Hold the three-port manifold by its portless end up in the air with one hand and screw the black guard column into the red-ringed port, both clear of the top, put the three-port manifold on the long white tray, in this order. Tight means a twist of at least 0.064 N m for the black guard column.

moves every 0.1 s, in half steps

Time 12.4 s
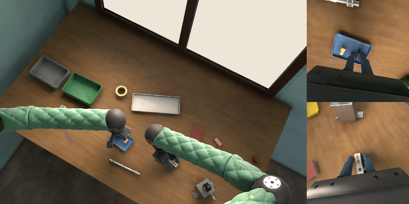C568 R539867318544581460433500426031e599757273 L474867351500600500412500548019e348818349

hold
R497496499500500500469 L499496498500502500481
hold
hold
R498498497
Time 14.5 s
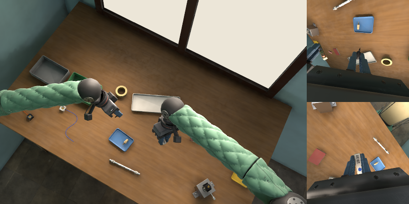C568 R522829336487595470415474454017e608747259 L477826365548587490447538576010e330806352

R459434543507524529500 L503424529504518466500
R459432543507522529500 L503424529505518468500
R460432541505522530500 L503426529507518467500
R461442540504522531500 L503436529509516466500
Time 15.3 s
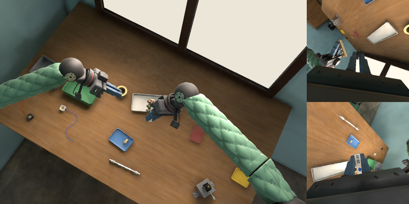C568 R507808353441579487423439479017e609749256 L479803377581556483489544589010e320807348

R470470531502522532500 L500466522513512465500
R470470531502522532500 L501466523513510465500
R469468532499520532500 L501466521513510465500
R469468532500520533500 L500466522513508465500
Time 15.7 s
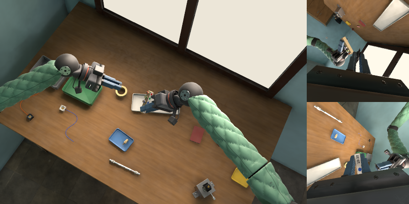C568 R501802361423563497437423490017e609755254 L479796382591537480506535594010e320813343

R471468533500520533500 L500466522513506465500
R471466533499518534500 L500466522515506464500
R471464533499518534500e486540512 L499464524515504464500
R471466533499518534500e485542510 L498464523515504464500
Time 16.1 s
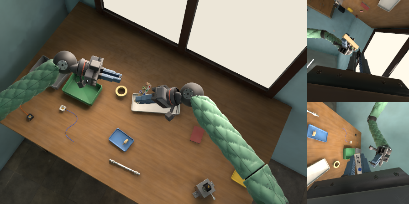C568 R495795368410542508457410498017e607763253 L479789387597515479517522596010e324822337

R473466532499516534500e483546511 L498464523515502464500
R472466530499514534500e479558511 L500466522516500466500
R474468529497514533500e473572510 L497468521516500466500
R479472526497512528500e472572509 L497470517512500471500
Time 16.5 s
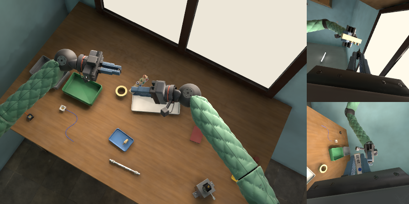C568 R490789375404520517480402503017e604773254 L479782392597493479521505598010e334833330

R483480518499510520500e474560508 L498478511508498480500
R491488508500506512500 L498486504505498490500
hold
R496496498
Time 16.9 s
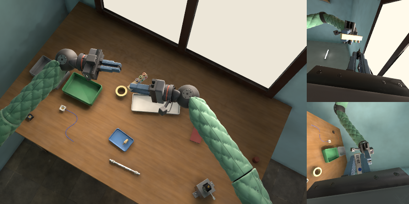C568 R489787377403513521488401504017e601781253 L479780393597487480521501598010e339836327

L497498499
L500496500
L514486496
L532474491
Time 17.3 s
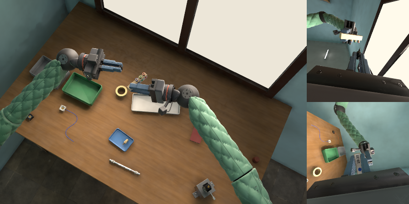C568 R489787377403513521488401504017e601781253 L481779393597487479521501598010e340836328

L552464485
L566462483499500503500e548482538
L567472482e551482534
L561484484e550490522
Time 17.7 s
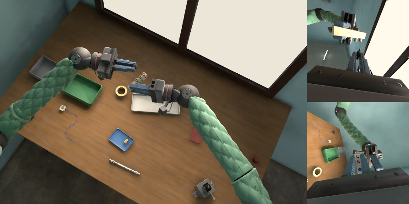C568 R489787377403513521488401504017e601781253 L495773390597488479521502598010e348833334

L544496488e545498511
L528498491e533500507
L513500494e523502502
L505500497e516502502
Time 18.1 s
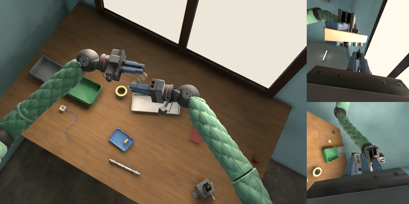C568 R489787377403513521488401504017e601780253 L501773389597488479521502598010e353833335

Le513502501
L498498497
hold
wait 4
L494496499
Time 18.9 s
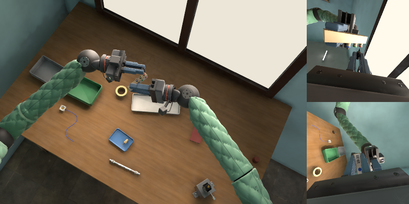C568 R489787377403513521488401504017e601781253 L502774388597488479521502598010e354833335

hold
hold
hold
L497500499
L499502498
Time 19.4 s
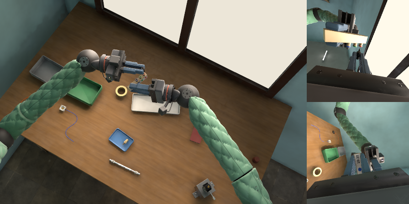C568 R489787377403513521488401504017e601781253 L501774389597488479521502598010e353833335

L498504497501500497500
L498506497
L499506498
L499504498
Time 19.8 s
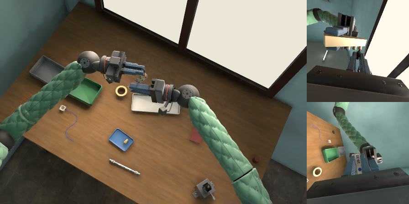C568 R489787377403513521488401504017e601781253 L502775388597487479521501598010e354835333

L497504499
L497504499500502500500
L499502498503516501500
L498500497504532499500
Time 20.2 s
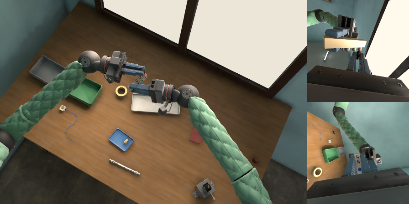C568 R489788377403513521488401505017e601781253 L502777388596487474526501597010e356835334

L498498497506538498500
L496500498506536498500e546470534
L496498498503524498500
hold
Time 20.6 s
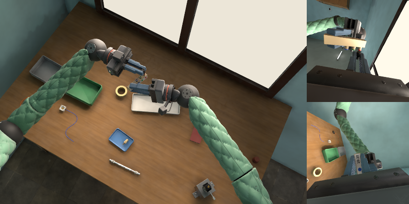C568 R489788377403513521488401505017e601780253 L502777388587487452548498588010e363830339

hold
hold
L496500498501500502513
hold
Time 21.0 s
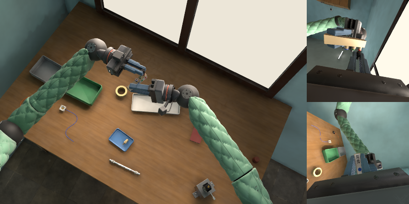C568 R489787377403513520488401505017e601780253 L502776388587487451549498587010e363830339

L497500499500500500500
hold
R496498498499500498500 L499496498501500502500
R498498497497500495500 L499496498507500510500
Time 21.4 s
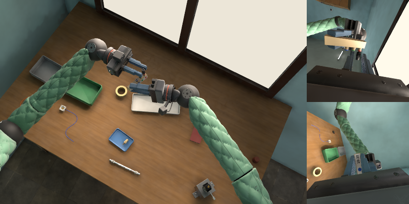C568 R489787377403513521487401505017e601780253 L502777388587488451549498587023e363830340

R502498496495500489500 L496496498512500518500
R504500495492500484500 L496494498515500526500
R504500495491500482500 L498494497517500530500
R504498495490500480500 L499494498518500531500
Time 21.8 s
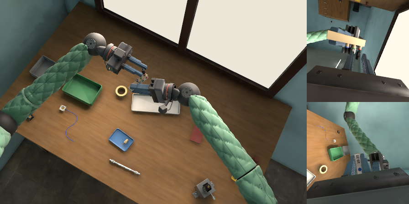C568 R490788376405524520478403510017e604773254 L502776388587508451549498587023e358821348

R506498494490500480500 L497498499518498531500e485434553
R506498494491500482500 L497498499518498531500
R504498495491500482500e503462519 L496498498518500531500
R504496495491500482500 L498498497518500531500
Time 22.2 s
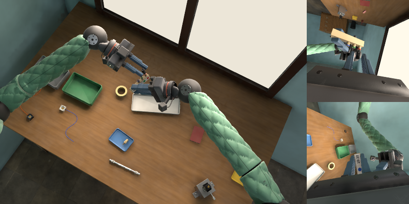C568 R491788375409537518465408517017e606764256 L502777388582534454549498587023e354807358

R506496494490500480500 L497500499519500533500
R505498492490500480500 L497502499518500531500
R504496495491502482500 L496502498518498531500
R504496495491500482500 L498504497519498533500
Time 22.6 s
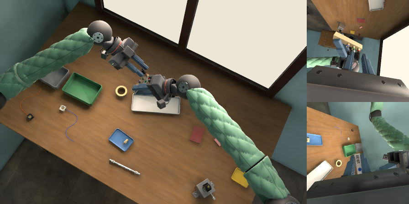C568 R493788374415550515454415524017e607755259 L502778388572558461549498587023e354794366

R504498495491500482500 L498502497518500531500
R504496495492500484500e495466525 L497502499516500528500
R501496494493500486500 L497502499509494525500
R499494496496500491500 L497500499484468527500
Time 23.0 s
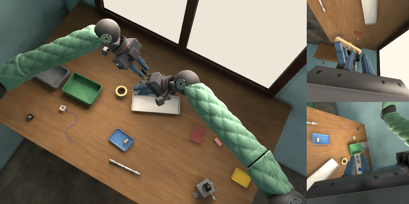C568 R494788374421561511444422529017e607748261 L502779388558575469548499588023e357783371

L496496498458440530500e512484507
L496496498446426531500
L498496497443424530500
R497498499 L498498497443422530500
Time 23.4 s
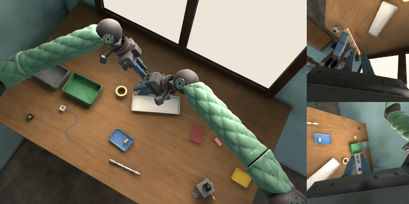C568 R494788374422562511443423529017e607747262 L502779388556577470497538592023e357781372

L499496498443422530500
L497496499443424530500e507496503
L497496499441422531500
L496496498443424530500
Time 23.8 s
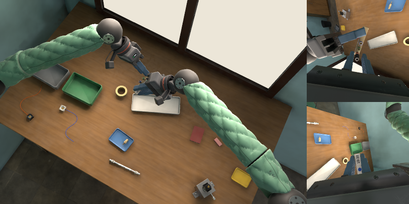C568 R495788374422562511443423529017e607747262 L502779388556577469442563551023e357780372

L496496498443424530500
L496498498443424530500
L497496499443422530500
L499498498443422530500e504496502
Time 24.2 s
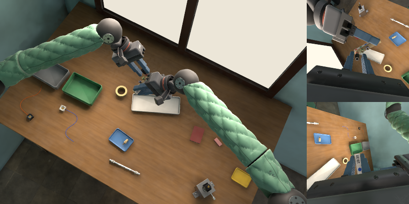C568 R495788374422562511443423529017e607747262 L502779388556576469418554484023e357780372

L497496499443422530500
L496496498443422530500
L498496497443422530500
L498498497441422531500
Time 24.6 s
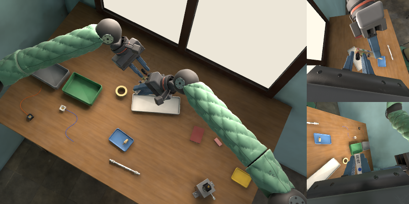C568 R495788374422562511443423529017e607747262 L502779388557576470437517424023e356779373

L497498499447428528500
L497496499466454517500
hold
hold
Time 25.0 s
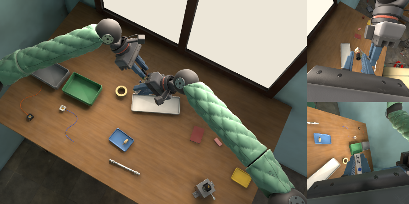C568 R495788374422562511443423529017e607747262 L502779388557576470467487406023e355779373

hold
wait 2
R495496496 L498498497
hold
hold
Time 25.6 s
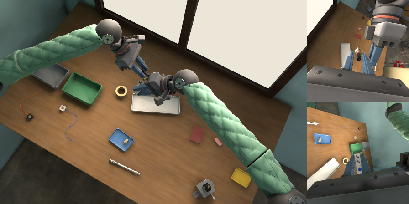C568 R494788373422562511443423529017e607747262 L502779388557576470467488406023e356779373

L499496498
R497498499
hold
L496494498
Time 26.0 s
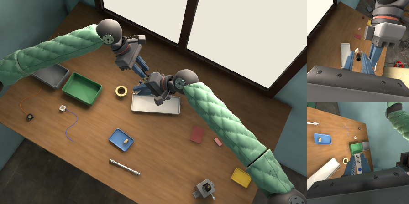C568 R494788374422562511443423529017e607747262 L503779388557576470467488406023e356779373

L495492496500500500476
hold
hold
hold
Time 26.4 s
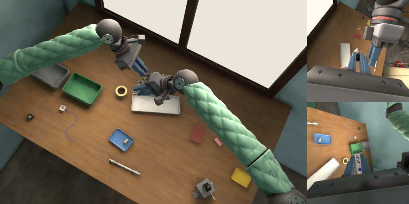C568 R494788373422562511443423529017e607747262 L502779387557576470467488406011e356778373

L496496498503506498500
L496496498527534487500
L496496498552566473500
L496496498562584467500e512504500
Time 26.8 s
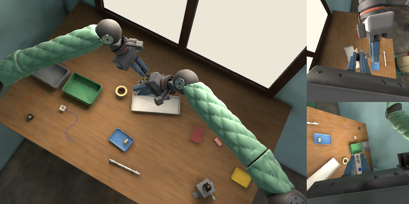C568 R494788373422562511443423529017e607747262 L502778387557576470439516423010e356779373

L497498499564588466500
L497496499564586466500
L497496499565584465500
L497496499565586465500
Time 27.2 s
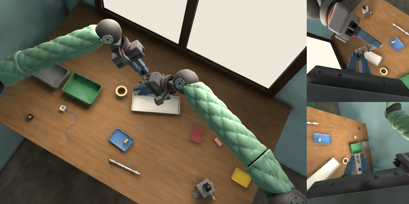C568 R494788374422562511443423529017e607747262 L502779387557576470419557489010e356780372

L496496498564586466500e511506498
L497496499565586465500
L497496499565586465500
L497496499564586466500
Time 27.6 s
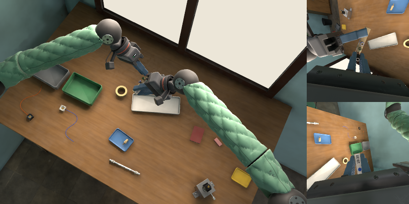C568 R494788374422562511443423529017e607747262 L502779387557576470452561563010e357781372

L499496498564586463500
L499496498564586463500e509506499
L498496497562584464500
L496494498565586465500
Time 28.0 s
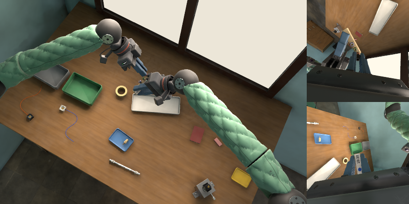C568 R494788373423562511443423529017e607747261 L502779387557576470517525595010e357782372

L498494497564586463500
L498494497564588463500
L498496497562586464500
L498496497562586464500e512502500
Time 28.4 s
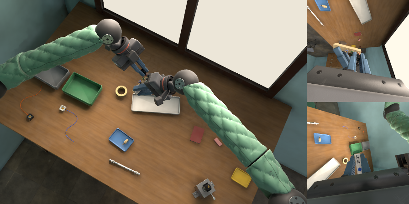C568 R494788373423562511443423529017e607747261 L502779387557576470571473565010e358783371

L498496497565588465500
L496496498565588465500
L498496497562586464500
L498496497562586464500
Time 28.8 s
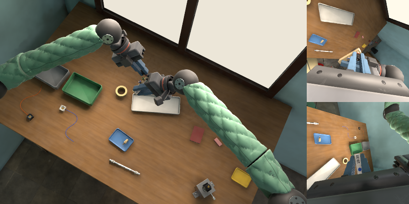C568 R494788373422562511443423529017e607747262 L502779388557576470578438491010e358783371

L498496497565588465500
L496496498564586466500
L496496498560582468510e510500501
L496496498538552478507
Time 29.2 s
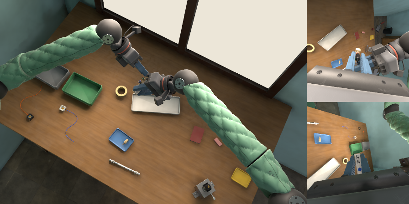C568 R494788373422562511443423529017e607747262 L502778387557576470538443427021e359784371

L496496498513520491500
hold
L499496498495494503500
L498496497474464515500
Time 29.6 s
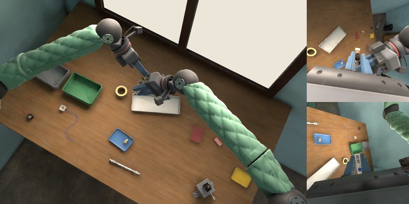C568 R494788374422562511443423529017e607747262 L503778387557576469539442428017e358783371

L496496498450432526500
L496498498437416532500
L497498499435416535500
L497496499433414537500e509494503
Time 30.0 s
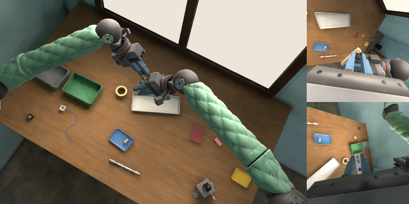C568 R494788373422562511443423529017e607747262 L502779387557576469579438494017e358784371

L497496499435412535500
L496496498436412534500
L498496497436416534500
L497496499434414534500
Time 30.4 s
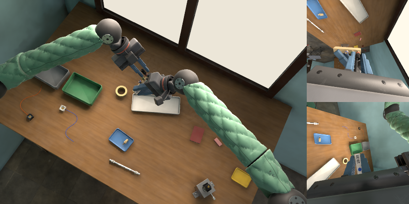C568 R494788373422562511443423529017e607747262 L502778387557576469570474566017e358783371

L497498499434412534500e504496502
L496498498435412535500
L496496498436416534500
L497496499435414535500
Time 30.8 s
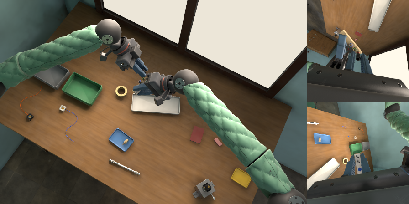C568 R494788374422562511443423529017e607747262 L502779387558576470515527595017e357782372

L497496499436414534500
L499496498435414533500
L496496498435416533500
L496498498436416534500e507494503
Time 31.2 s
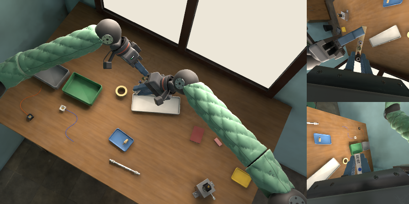C568 R494788374422562511443423529017e607747262 L502778387558576470450562560017e357782372

L497498499436416534500
L497496499435414533500
L496496498434414534500
L496496498435414535500
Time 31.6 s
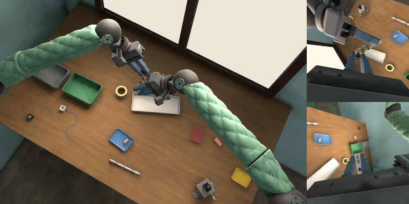C568 R494788373422562511443423529017e607747262 L502778387558576470418556486017e356781372

L497496499436414534500e507492503
L497496499436414534500
L496496498434412534500
L498498497435416533500
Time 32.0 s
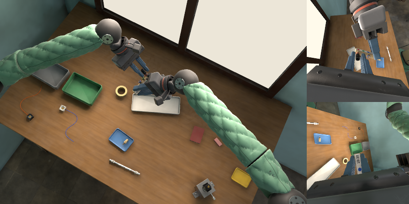C568 R494788373422562511443423529017e607747262 L502778387557576470441513420017e356779372

L499498498441422531500
L499498498463450520500e508492505
hold
L496496498498498501500
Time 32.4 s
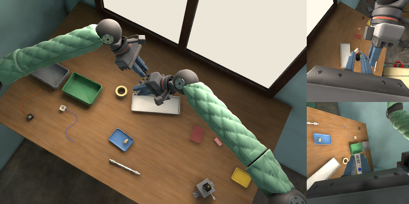C568 R494788374422562511443423529017e607747262 L503779387557576470467488406017e355778373

hold
L496496498
hold
L496498498500500500482
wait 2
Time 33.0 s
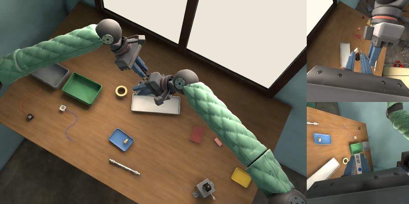C568 R494788374422562511443423529017e607747262 L502779387557576470467487406015e355778373

hold
L496496498505506497500
L496496498526536485500
L496496498549566473500
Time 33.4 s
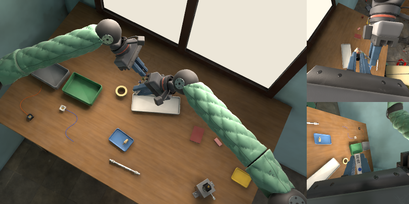C568 R494788373422562511443423529017e607747262 L502779387557576470457496410010e355778373

L496496498562584467500
L496498498565588465500
L496498498565588465500
L496498498564584466500
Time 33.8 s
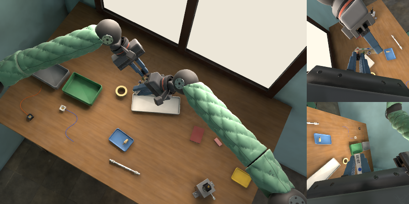C568 R494788373422562511443423529017e607747262 L502779387557576470420545461010e356780372

L496496498564586466500
L496496498564588466500e512502500
L496496498564586466500
L496496498564586466500
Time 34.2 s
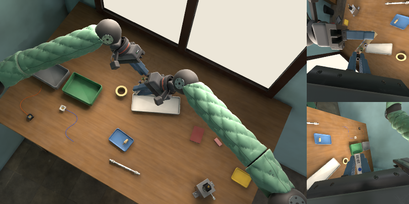C568 R494788373422562511443423529017e607747262 L502779387558576470434565538010e356780372

L496496498564586466500
L496496498565588465500
L496498498564586466500
L496496498564588466500
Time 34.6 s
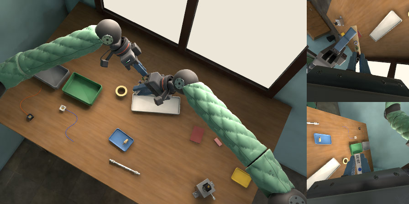C568 R494788373422562511443423529017e607747262 L502779387558576470491542590010e357782371

L496496498565588465500e510502501
L496496498564586466500
L496496498565588465500
L496496498565588465500
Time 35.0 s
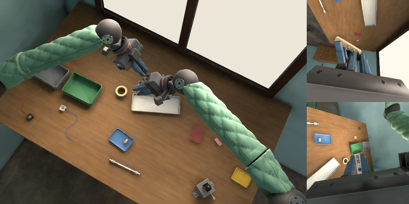C568 R494788373422562511443423529017e607747262 L502779387557576470555491583010e357782371

L496496498564586466500
L496496498564586466500
L496496498565588465500e510502501
L496496498565588465500
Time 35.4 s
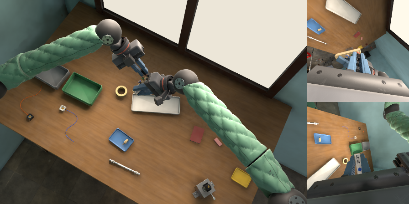C568 R494788373422562511443423529017e607747262 L502779387557576470582447521010e358783371

L496496498564586466500
L496496498564586466500
L496496498564588466500
L496496498559580469510
